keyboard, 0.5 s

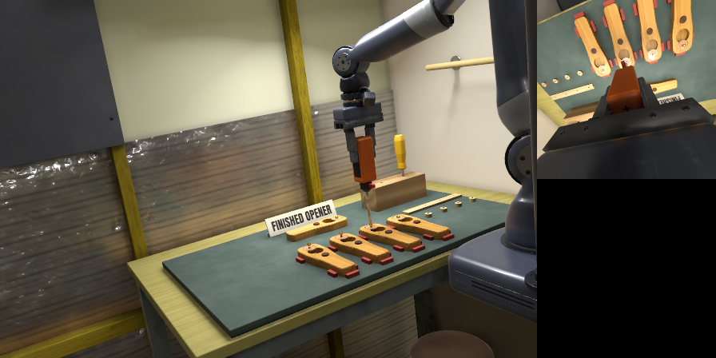R 195 217 1153, 0 100 0, -89 0 -46, 42. Base. Camera 437, -3 20 98, 99 15 0

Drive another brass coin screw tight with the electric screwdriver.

> f2 w1 x10
